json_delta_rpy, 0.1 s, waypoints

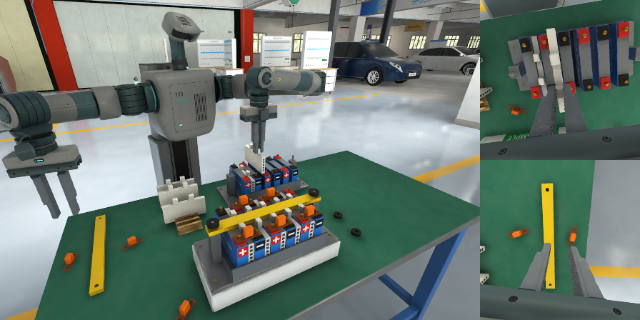R 397 -543 177, 0 0 -100, -38 -92 0, 32. L 477 67 201, 0 0 -100, 27 96 0, 12. Base. Camera 1059 -518 538, -69 59 -42, 65 76 -2

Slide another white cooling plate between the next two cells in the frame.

{"right": {"position": {"x": 0.1, "y": 0.0, "z": 0.0}}, "left": {"position": {"x": -0.3, "y": -0.6, "z": -13.7}, "rotation": {"roll": 0.0, "pitch": -0.2, "yaw": 0.4}, "grip": 0.00}, "base": {"forward": -0.2, "left": 0.2, "turn_left": 0.0}}
